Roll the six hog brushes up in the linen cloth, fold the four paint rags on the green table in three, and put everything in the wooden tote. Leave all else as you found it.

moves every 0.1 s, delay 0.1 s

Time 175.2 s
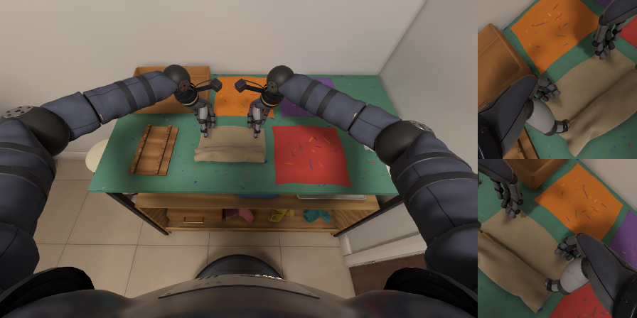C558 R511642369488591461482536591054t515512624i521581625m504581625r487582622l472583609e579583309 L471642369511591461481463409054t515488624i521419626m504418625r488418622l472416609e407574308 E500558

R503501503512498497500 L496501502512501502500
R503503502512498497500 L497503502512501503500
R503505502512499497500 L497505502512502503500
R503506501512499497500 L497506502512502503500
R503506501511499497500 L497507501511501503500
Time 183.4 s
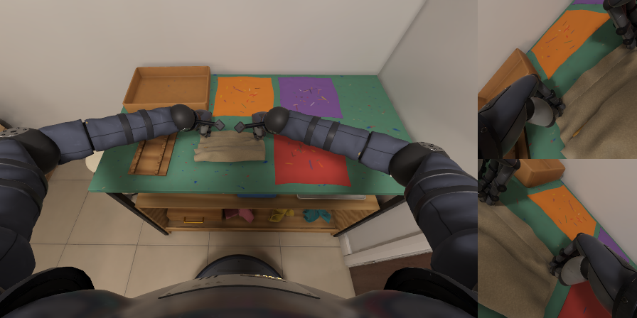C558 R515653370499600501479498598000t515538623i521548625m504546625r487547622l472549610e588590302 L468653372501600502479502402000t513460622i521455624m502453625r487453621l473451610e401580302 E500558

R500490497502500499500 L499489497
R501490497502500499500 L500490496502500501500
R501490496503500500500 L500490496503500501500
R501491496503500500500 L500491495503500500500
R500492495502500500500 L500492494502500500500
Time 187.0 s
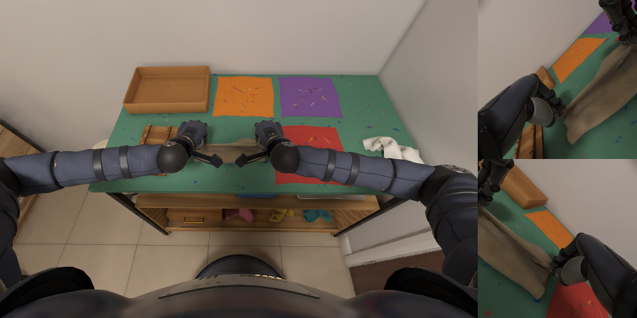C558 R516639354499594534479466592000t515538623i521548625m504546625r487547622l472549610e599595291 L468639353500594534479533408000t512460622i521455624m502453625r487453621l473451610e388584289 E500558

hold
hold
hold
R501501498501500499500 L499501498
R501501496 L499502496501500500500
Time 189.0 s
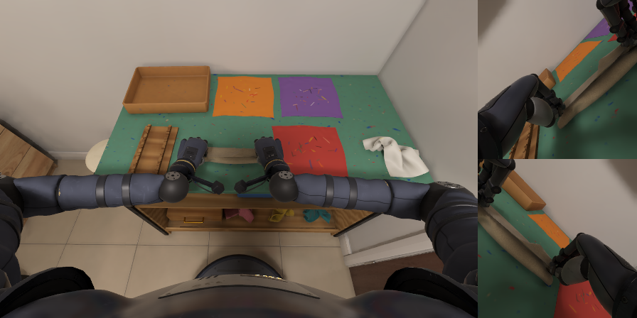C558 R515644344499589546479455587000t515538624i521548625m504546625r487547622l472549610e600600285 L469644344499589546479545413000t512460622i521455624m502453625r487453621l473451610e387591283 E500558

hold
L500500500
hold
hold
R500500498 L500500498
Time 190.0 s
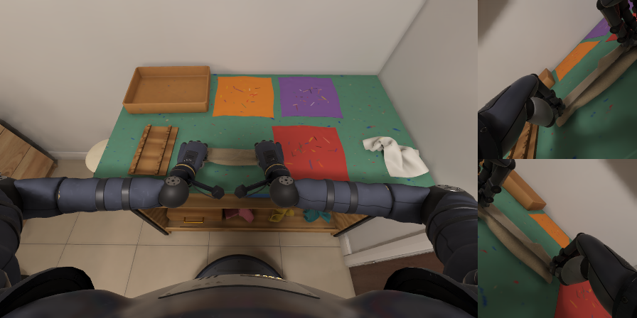C558 R516645341499588547479454586000t515538624i521548625m504546625r487547622l472549610e601601283 L469645341499588547479545413000t512460622i521455624m502453625r487453621l473451610e387591282 E500558

R500502494 L499502494
R500503494 L500503494
R500504494 L500504495
R500504495 L500504495
R500504495 L500504496
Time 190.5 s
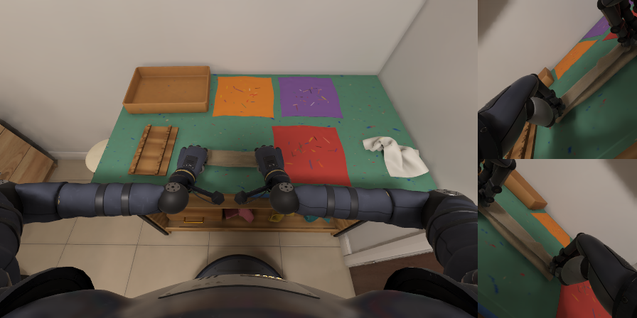C558 R515647338499588547479454586000t515538624i521548625m504546625r487547622l472549610e601603281 L469647338499589547479545413000t512460622i521455624m502453625r487453621l473451610e387593281 E500558

R501505496 L500505496
R501505497 L500506496
R500505497 L500505497
R500505497 L500504498
R500504498 L499504499
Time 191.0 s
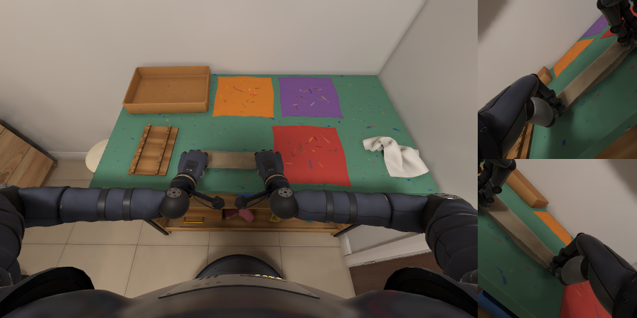C558 R516649336499588547479454586000t515538624i521548625m504546625r487547622l472549610e601604280 L469649336499589547479545413000t512460622i521455624m502453625r487453621l473451610e387594280 E500558

R500504498 L500504499
L500503499
R501501500
hold
hold
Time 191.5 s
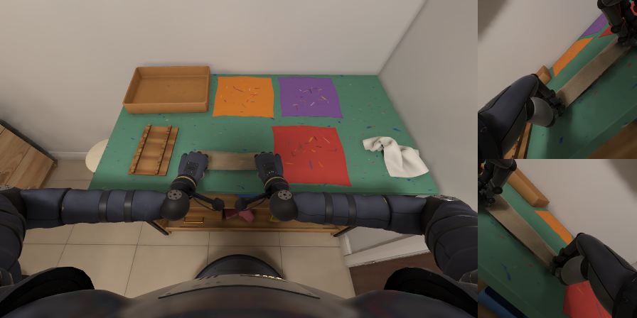C558 R516651336499588547479454586000t515538624i521548625m504546625r487547622l472549610e600605279 L469651336499588547479545413000t512460622i521455624m502453625r487453621l473451610e387595279 E500558

hold
Rt503527488i498484492m501494496r500501500l500502500 Lt506476489i498511494m502507496r500499500l499499500
Rt502514494i500499499m500503498r500507500l499505500 Lt504489496i500500499m502499499r500493501l500496500
Rt500499500i500509501m500511501r500511500l499515501 Lt503504501i500488501m501490500r499484502l499489500
Rt500493501i500513501m500514501r500513500l500511500 Lt502509502i500484501m501487500r499487500l500487500
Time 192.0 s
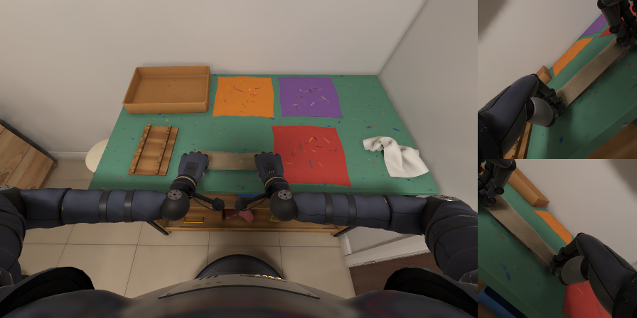C558 R516651336499588547479454586000t515539623i521550626m504548624r487550622l472552610e601605279 L469651336499588547479545413000t513459622i522453624m503450626r487450622l473449609e387595279 E500558

Rt500490502i499513500m501514501r500510500 Lt501512503i501484502m501487500r500490500l500491500
Rt500492501i500509499m500509500l501505499 Lt500508502i500491501m501492500r501497499l500494500
Rt500497500i500503499m500503500 Lm501497500l500497500
Ri500499500 Lt501500500i499500500
Rt500501500 Lt500499500
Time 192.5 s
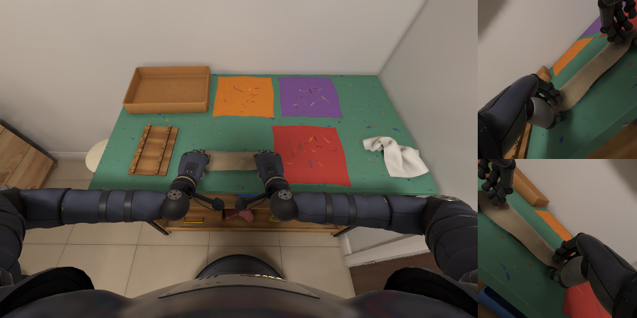C558 R516651336499588547479454586018t515530624i521564625m504563625r487562622l472564609e601605279 L469651336499588547479545413017t515469625i522437625m504437625r488438622l472436610e387595279 E500558

hold
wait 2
R500499496 L500499496
R500498493e501499500 L500497492
R500495490498500500500e502497501 L500495490498500500500
R500493489496500500500 L500493490496500500500
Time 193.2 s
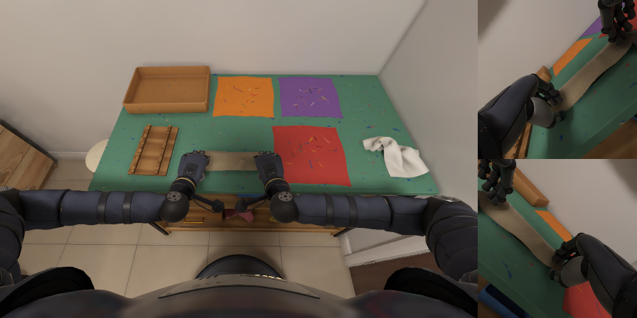C558 R516650334499589547479454587016t515531624i521562626m504562625r487563622l472565609e601605279 L469650334500589547479545413016t515468625i521437626m504437625r488438622l472436610e387595278 E500558

R501490491494500500500 L499490492494500500500
R502487495492500500500 L498488495492500500500
R503487498491500499500 L497487498491500500500e495485507
R504488499490500499500 L496487499490500500500
R503489500491500500500 L496489499491500500500
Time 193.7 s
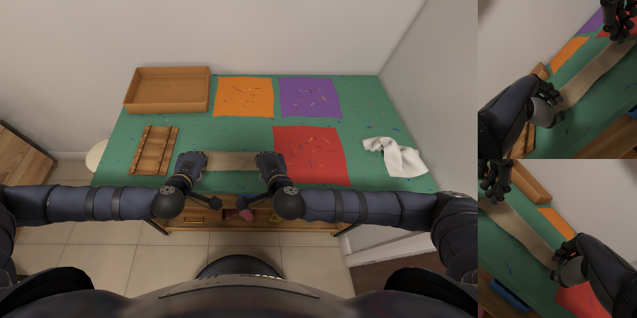C558 R517645330500594535479465591016t515531624i521562626m504562625r487563622l472565609e603601281 L468645330500594535479535409016t515468625i521437626m504437625r488438622l472436610e384591280 E500558

R503490500492500500500 L497490500492500500500
R503491500493500500500 L497491501493500500500
R502493500495500500500 L498493501495500500500
R501497501497500500500 L499496500497500500500
hold
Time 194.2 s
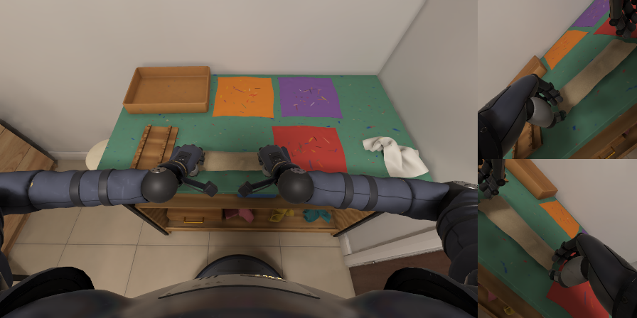C558 R518640329500598522479479595016t515531624i521562626m504562625r487563622l472565609e604597284 L467640329500598522479521405016t515468625i521437626m504437625r488438622l472436610e382585282 E500558

R500500500
hold
Rt500496500i500504500m500504500r500504500l500504500 Lt500504500i500496500m500497500r500496500l500496500
R498500501498501501500t500488500i500512500m500512500r500509500l500511500 L502500501498499499500t500513500i500488500m500488500r500491500l500487500
R497500503496501502500t500483500i500516500m500517500r500516500l500513500 L503500503496499498500t500517500i500484500m500484500r500484500l500484500
R496500505494501502500i500513500m500513500l500512500 L503500505494499498500
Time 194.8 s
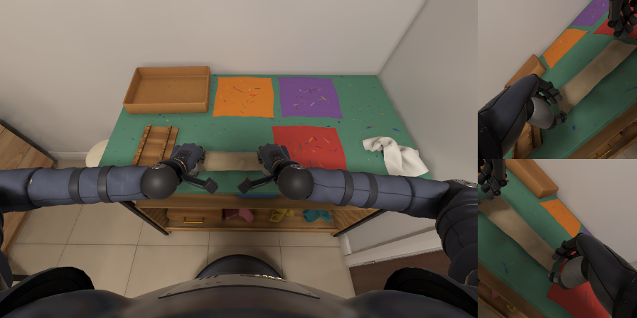C558 R518640330499598519480482596030t515525625i521569626m504569625r487568622l472572609e604597284 L467640330501598519480518404030t515475625i521430626m504430625r488432622l472428610e382584282 E500558

R494500505493502503500r500509500l500508500 L503501505493498498500r500491500l501494499
R493500505493502503500l500504500e494497509 L504501506493498497500
R494501506492502503500 L505501505492498497500l500499500
R494501506492502503500 L504501505492498497500
R494501505492502503500 L505501506492498497500
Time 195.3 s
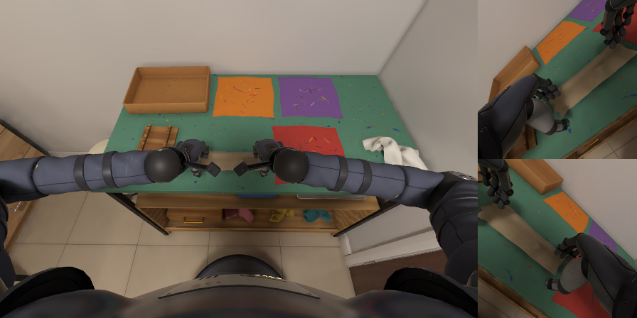C558 R514640332494600505484494599050t515514624i521579626m504579625r487580622l472582609e601596288 L469641332505600505484506401050t515486625i521421626m504421625r488420622l473418609e384583286 E500558

R494502505492502503500 L504502506492498497500
R494503506493502503500 L504503505492498497500
R494504505492502503500 L504504505493498497500
R495505504492501502500 L503505504493499497500e503496506
R497506503494501501500 L501506503493499498500
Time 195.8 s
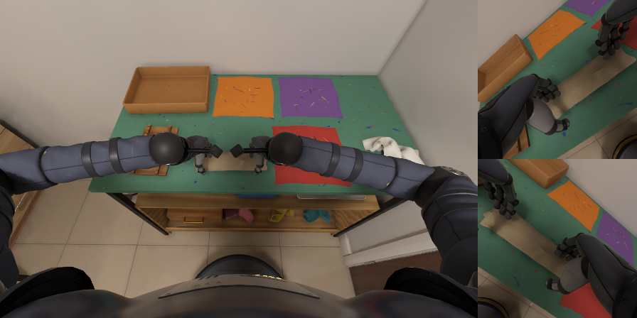C558 R511642334489599491488507599050t515514624i521579626m504579625r487580622l472582609e598596291 L472642334511599492487493401050t515486625i521421626m504421625r488420622l472418609e386582289 E500558

R499507501496501501500 L501507501495499499500
R500508500497500500500 L501507500497500500500
R501508500498500500500 L500508500
R500507500 L499507500499500500500
R500505500499500500500 L500505500
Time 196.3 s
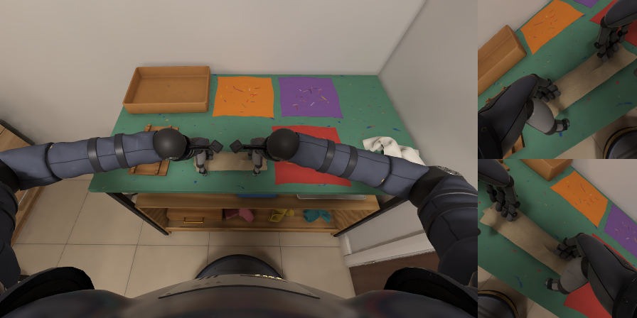C558 R510646335488598483488515598050t515514624i521579626m504579625r487580622l472582609e596597292 L472646335512598483488485402050t515486625i521421626m504421625r488420622l472418609e388582290 E500558

R500503500 L500503500
hold
hold
hold
R500500498 L500500498
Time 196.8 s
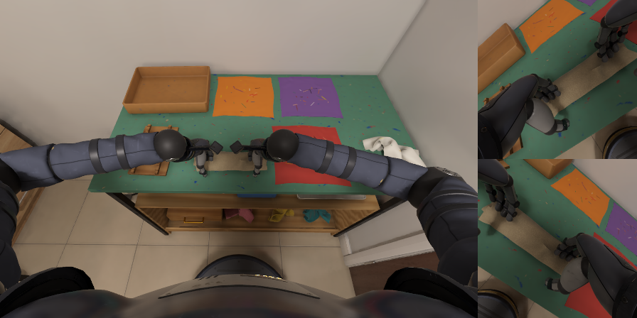C558 R510647335488598482488516598050t515514624i521579626m504579625r487580622l472582609e596597291 L472647335512598483488484402050t515486625i521421626m504421625r488420622l472418609e388583290 E500558

R500500496 L500500496
R500501494 L500501495
R500501493 L500501494
R500501493 L501501493
R500501493 L501501493
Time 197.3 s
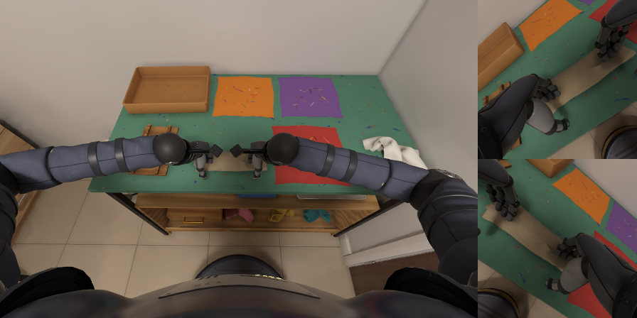C558 R510648332488598483488516598050t515514624i521579626m504579625r487580622l472582609e597598290 L472648333512598483488484402050t515486625i521421626m504421625r488420622l472418609e387583289 E500558

R500501493e502498499 L500501492
R500501493 L500501492
R500501493 L500501493
R500502492 L500502493
R500501493 L500502493
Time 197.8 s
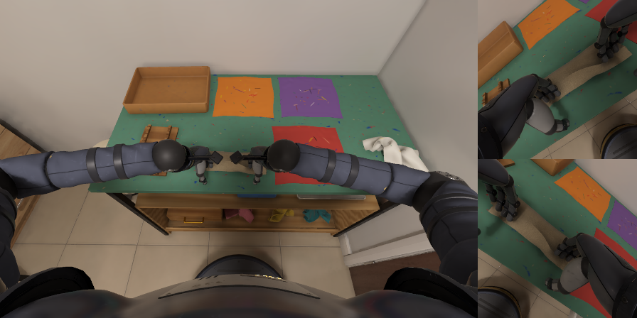C558 R510649328488598483488516598050t515514624i521579626m504579625r487580622l472582609e597598289 L472649328512598483488484402050t515486625i521421626m504421625r488420622l472418609e387584288 E500558

R500501493 L500501493
R500502493 L500501493
R500502493 L500501493
R501501494 L500501494
R501501496 L500501495
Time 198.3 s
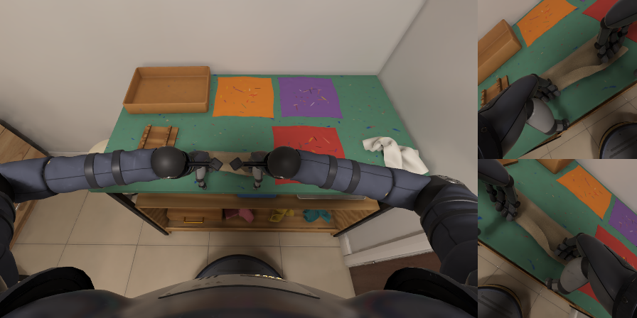C558 R510649324488598483488516598050t515514624i521579626m504579625r487580622l472582609e598599288 L472649324513598483488484402050t515486625i521421626m504421625r488420622l472418609e386585286 E500558

R500501497 L500501496
R500500497 L500501497
R500500498
hold
hold
R497500500 L498497501
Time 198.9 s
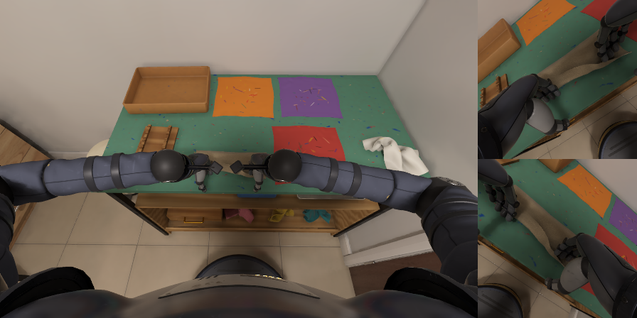C558 R511650323488598483488516598050t515514624i521579626m504579625r487580622l472582609e599600287 L472650323512598483488484402050t515486625i521421626m504421625r488420622l472418609e386586285 E500558

R495500499 L495495501
R493500499 L492493500501500500500
R492500499 L491492500502500500500
R491500499 L490491501
R491500499 L490492501501500500500
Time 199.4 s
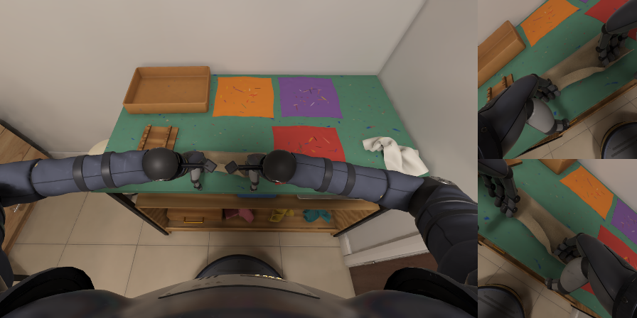C558 R507650323488598482488516598050t515514624i521579626m504579625r487580622l472582609e596601288 L469647323512598485488486402050t515486625i521421626m504421625r488420622l472418609e383583284 E500558

R491500499 L490493501501500500500
R490500499 L489493502501500500500
R490500500 L488494502502500500500
R490500500 L488495502e491490494
R490500501 L488495502501500500500
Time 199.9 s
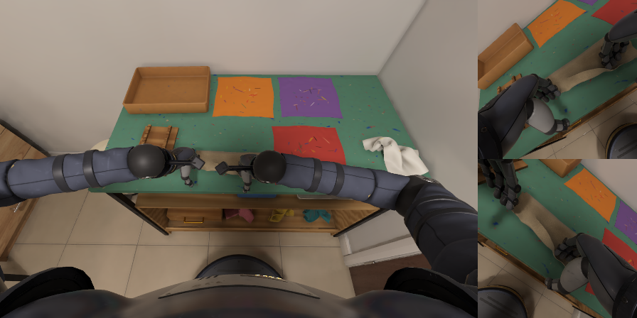C558 R502650322488598482488516598050t515514624i521579626m504579625r487580622l472582609e591603290 L463643324512598487488489401050t515486625i521421626m504421625r488420622l472418609e378580280 E500558

R490500501e491500506 L488495503501500500500
R491499500 L488496504
R490499500 L488496504501500500500
R490500500 L488497504
R490500500 L488497503501500500500
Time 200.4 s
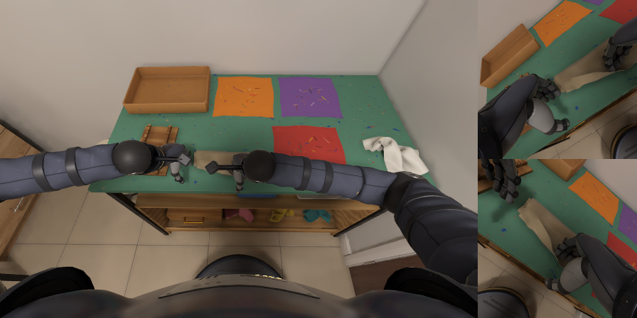C558 R497650322488598482488516598050t515514624i521579626m504579625r487580622l472582609e586604292 L457641326512599489488490401050t515486625i521421626m504421625r488420622l472418609e374575276 E500558

R490500500 L488496504502500500500
R490500500 L488496504
R489500500 L488496503501500500500
R489500500 L488496503502500500500
R489500500 L488496503502500500500
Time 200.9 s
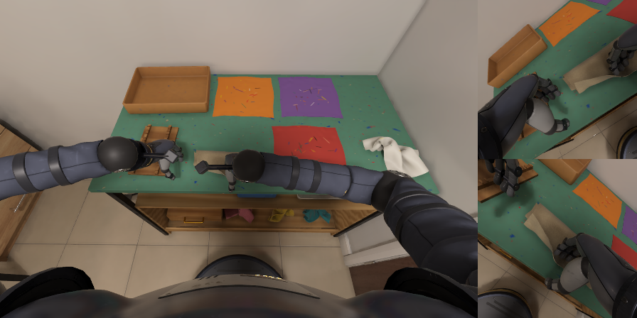C558 R491650323488598482488516598050t515514624i521579626m504579625r487580622l472582609e580605294 L450639328512599491488493401050t515486625i521421626m504421625r488420622l472418609e370571271 E500558

R489500500 L488496503
R489500499 L488496504502500500500
R489500499 L488496504
R488500499 L488496503502500500500
R488500499 L488496503502500500500
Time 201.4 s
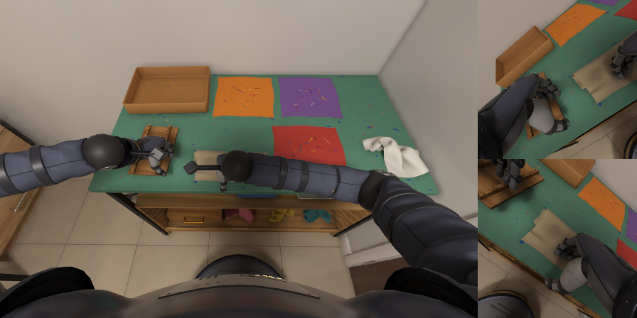C558 R485650322488598482488516598050t515514624i521579626m504579625r487580622l472582609e574606295 L443636330512599494488496401050t515486625i521421626m504421625r488420622l472418609e367568266 E500558

R488499499e489499505 L488496503502500500500
R489500500 L489496503502500500500
R490500500 L491497503502500500500
R492500499 L493497503502500500500
R494500499 L494498502
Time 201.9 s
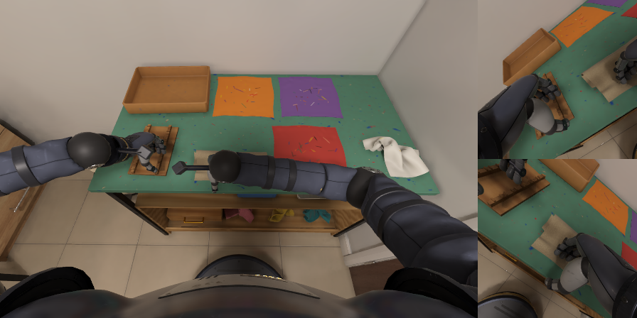C558 R479650322488598482488516598050t515514624i521579626m504579625r487580622l472582609e568606296 L437634332512599498488500401050t515486625i521421626m504421625r488420622l472418609e365565262 E500558

R495499499 L495499501501500500500
R497500500 L497499500
hold
hold
hold
R502492501502500500500t500492500i500508500m500508500r500508500l500508500
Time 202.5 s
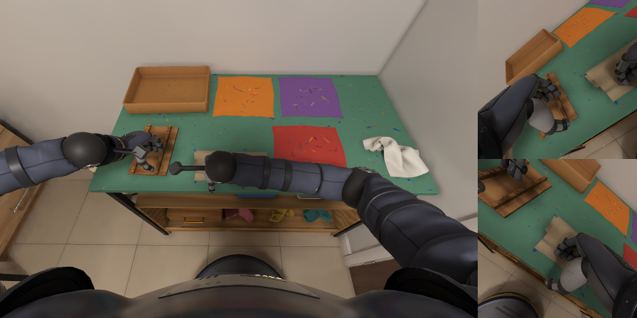C558 R476650322488598482488516598050t515514624i521579626m504579625r487580622l472582609e566607297 L435633333512599500488501401050t515486625i521421626m504421625r488420622l472418609e364564260 E500558

R504485504504500500500t500486500i500514500m500514500r500514500l501510499
R508484511506501499500l501508498
R513486518506502497500l500506498
R514489522505504495500
R513493525505505494500e499489509
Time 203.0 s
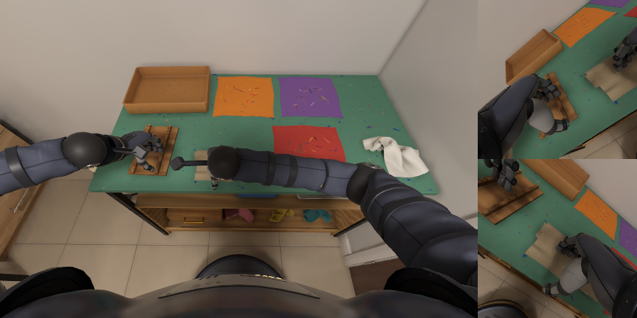C558 R480643327489599490490509599077t515501624i521593626m504593625r487593622l473591609e568604299 L435633333512599500488501401050t515486625i521421626m504421625r488420622l472418609e364564260 E500558

R512497525504505494500e499489508
R512500524504503495500e501492506
R510503521503502497500e502495504
R509504518502501498500
R507504514502501499500
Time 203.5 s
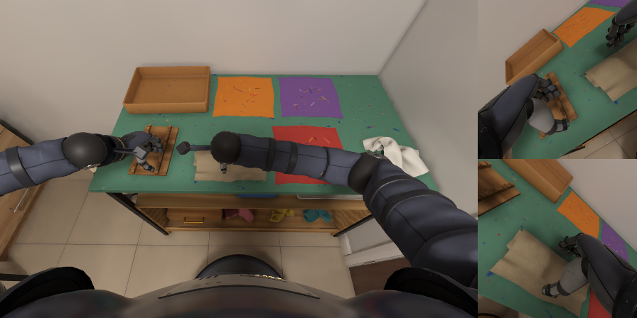C558 R487642340498600498498502600078t515500624i521593626m504593625r487594622l472595607e568599302 L435634333512599500488501401050t515486625i521421626m504421625r488420622l472418609e364564260 E500558

R505504511
R503503506 L500500500
R502501502500500499500
hold
R500500499
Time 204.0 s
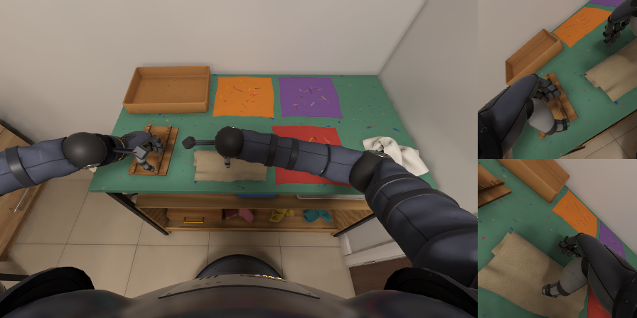C558 R489644345500600500498500600078t515500624i521593626m504593625r487594622l472595607e569599302 L435634333512599500488501401050t515486625i521421626m504421625r488420622l472418609e364564260 E500558

hold
hold
R500504500
R500508500
R500511499
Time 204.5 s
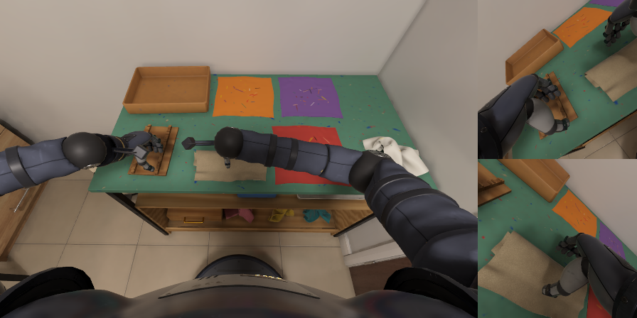C558 R489645345500600500498500600078t515500624i521593626m504593625r487594622l472595607e569599302 L435634333512599500488501401050t515486625i521421626m504421625r488420622l472418609e364564260 E500558

R500512499
R500511500
R500510500
R500508499
R500506499
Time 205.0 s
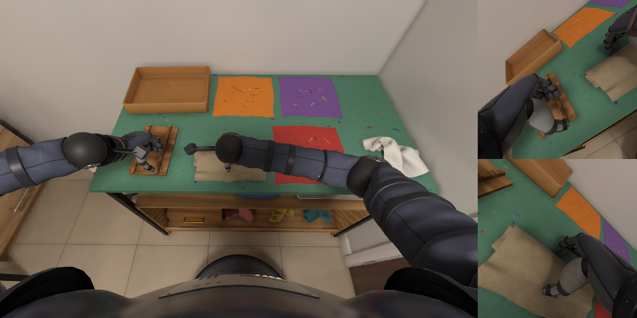C558 R489650345500600500499500600078t515500624i521593626m504593625r487594622l472595607e569601301 L435634333512599500488501401050t515486625i521421626m504421625r488420622l472418609e364564260 E500558

R500503500
hold
hold
Rt500504500i500497500m500496500r500497500l500496501
Rt500512500i500489500m500488500r500489500l500489502
Rt500512500i500489500m500488500l500488502
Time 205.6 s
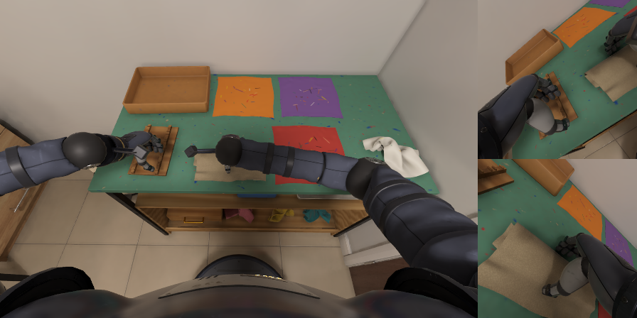C558 R489652345500600500498500600078t515500624i521593626m504593625r487594622l472595607e568602300 L435634333512599500488501401050t515486625i521421626m504421625r488420622l472418609e364564260 E500558

Rt500512500i500489500m500488500r500489500l500489500
Rt500511500i500489500m500488500r500488500l500490499
Rt500510500i500488500m500488500r500488500l500489500
Rt500510500i500493500m500495500r500493500l500495500
Rt500506500i500498500m500499500r500494499l500495500
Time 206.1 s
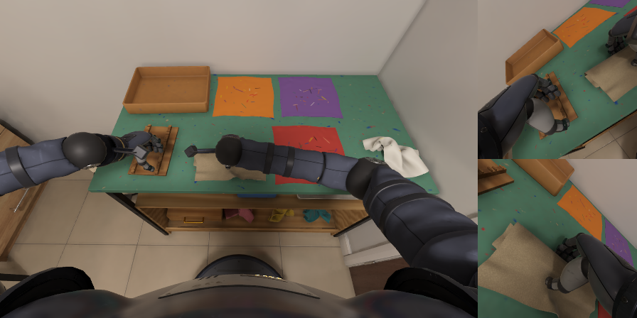C558 R489652345500600500498500600046t515515625i521577626m504575625r487577622l472577609e568602300 L435634333512599500488501401050t515486625i521421626m504421625r488420622l472418609e364564260 E500558

Rt500505499i500496499m500498499r500494500l500496500
Rt500508499i500493499m500495499r500494500l500495500
Rr500495500
hold
Rt500510499i500494499l500499500
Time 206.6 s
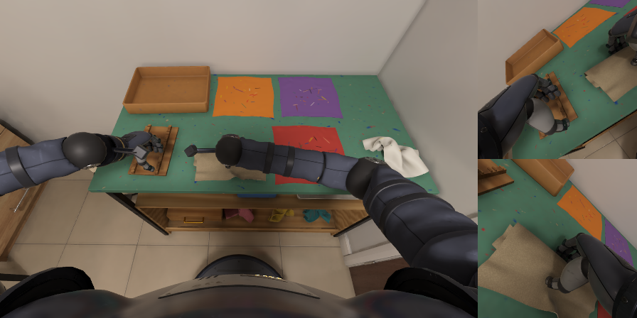C558 R489652345500600500498500600040t515516625i521572626m504571625r487567622l472568609e568602300 L435634333512599500488501401050t515486625i521421626m504421625r488420622l472418609e364564260 E500558

Rm500497500r500497500l500499500
hold
Rl501499500
Rt500511498i500494499m500497499r500497499l501498500
hold
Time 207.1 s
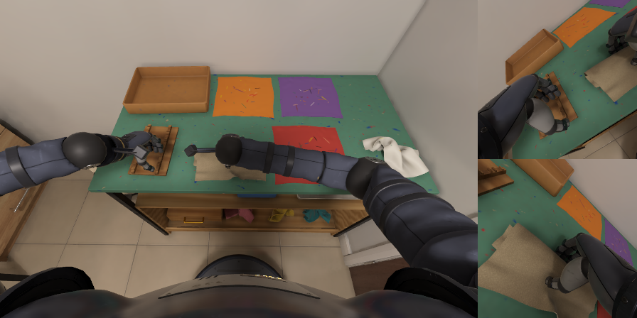C558 R489652345500600500498500600039t515516625i521571626m504570626r487566622l472567609e568602300 L435634333512599500488501401050t515486625i521421626m504421625r488420622l472418609e364564260 E500558

Rl500499500
hold
hold
hold
hold
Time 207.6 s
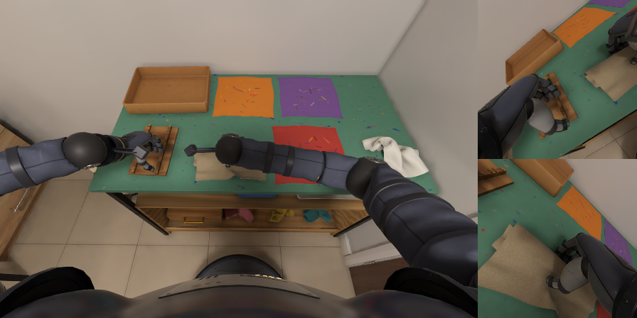C558 R489652345500600500498500600035t515518624i521569625m504569625r487564621l473565609e568602301 L435634333512599500488501401050t515486625i521421626m504421625r488420622l472418609e364564260 E500558

hold
hold
R500502500
R501500500
R501497500501500500500
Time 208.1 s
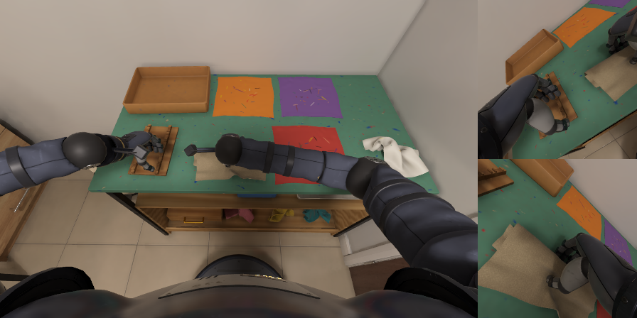C558 R489651345500600500498500600034t515519624i521568625m504568625r487564622l473565609e568602301 L435634333512599500488501401050t515486625i521421626m504421625r488420622l472418609e364564260 E500558

R500495500502500500500i500496499m500497499r500499500l500499500
R500494499503500500500t501505500r500498500
R500493499504500500500i500497500m500498500l500498500
R500493500505500500500t500503500e503497502
R500493500505500501500i500498500m500498500r500498500l500498500
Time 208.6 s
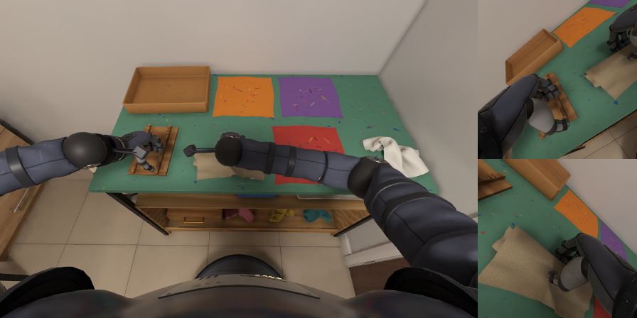C558 R489649345500600504498496600023t516527623i521564624m504565624r487562621l472564609e569602300 L435634333512599500488501401050t515486625i521421626m504421625r488420622l472418609e364564260 E500558

R500495500505500500500t500501500m500498500r500497500l500498500
R500497499504500500500t500499500l500498500
R500497499503500500500t500498501
R500498500503500500500i500500501l500499500
Rt500498501m500500501
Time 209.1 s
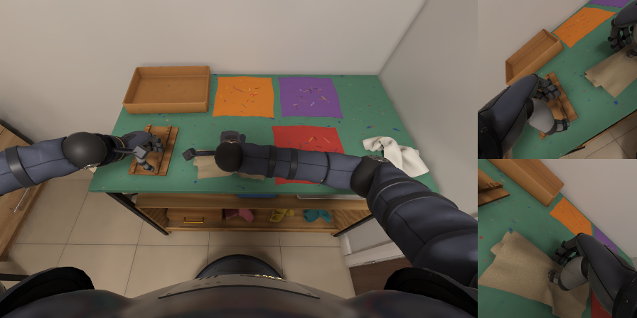C558 R489646345500599512499488599020t515528623i521563624m504563624r487559621l472561609e570601301 L435633333512599500488501401050t515486625i521421626m504421625r488420622l472418609e364564260 E500558

R500500500m500499500r500499500l500499500
Rt500501500i500499500m500498500r500498500l500498500
Rt500499500i500506500m500505500r501507500l500510500
Ri500506500l499511500
Rl500510500
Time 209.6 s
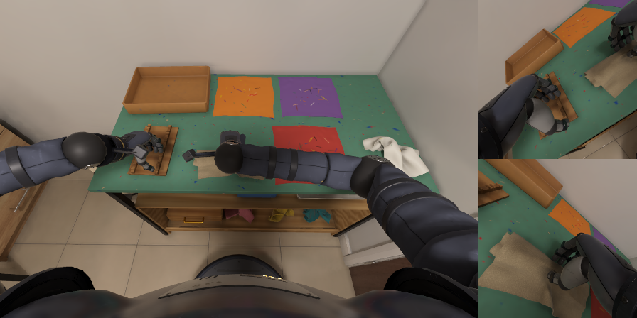C558 R489646345500599514498486599021t515527624i521563625m504563625r487559621l472561609e570601301 L435633333512599500488501401050t515486625i521421626m504421625r488420622l472418609e364564260 E500558

Rr500506500
R500499500l501501500
R500498500502500500500
R500496500503500500500
R500495499504500500500
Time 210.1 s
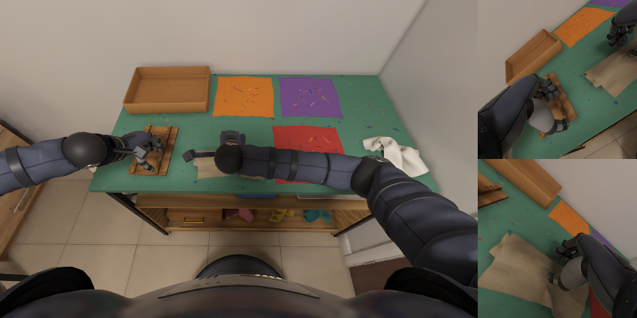C558 R489645345500599516498484599028t515525624i521568625m504568625r488569621l472571609e570601301 L435634333512599500488501401050t515486625i521421626m504421625r488420622l472418609e364564260 E500558

R500493499506500500500
R500493499506500500500
R500494499506500500500
R500495500505500500500
R501496500504500500500
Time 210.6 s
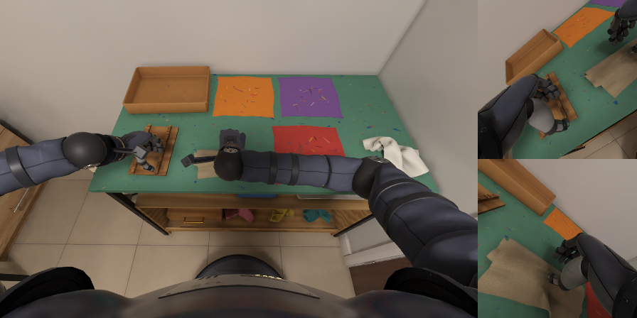C558 R489641346500597526498474597028t515525624i521568625m504568625r488569621l472571609e571601300 L435634333512599500488501401050t515486625i521421626m504421625r488420622l472418609e364564260 E500558

R501496500504500500500
R500497500503500500500
R500498500
hold
hold
R500501500498500500500t500496500i500504500m500505500r500504500l500504500
